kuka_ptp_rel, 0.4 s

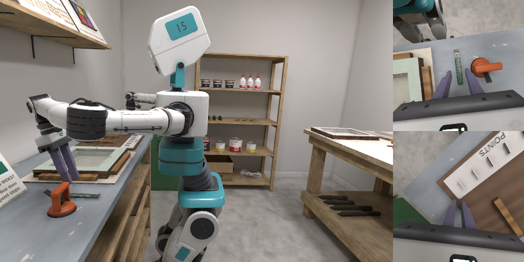R joints 89 76 -87 63 -92 92 -148, 435 -622 30, 0 0 -100, 71 71 0, 16. L joints 98 53 -94 97 -72 104 -131, 403 281 70, -29 -1 -96, -5 100 0, 42. Torso joints 332. Base. Camera -1 1031 412, -2 -98 -21, -100 1 4

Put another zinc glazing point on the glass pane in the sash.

R: PTP_REL {A1 -0.83, A2 0.91, A3 -0.14, A4 1.60, A5 0.42, A6 -0.92, A7 2.11}
